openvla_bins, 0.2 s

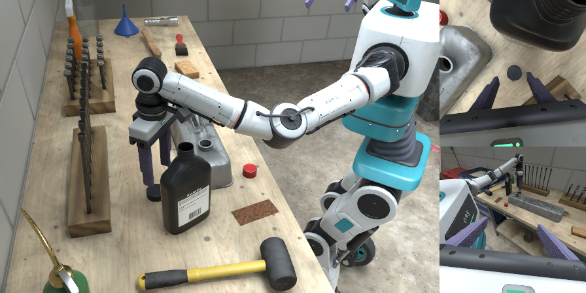R 347 -457 1277, -53 80 -29, -75 -28 60, 128. L -153 59 970, -4 79 61, -39 55 -74, 71. Camera 1623, 4 -79 -61

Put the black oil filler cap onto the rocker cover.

128 128 128 128 128 128 255 125 135 131 128 130 126 141
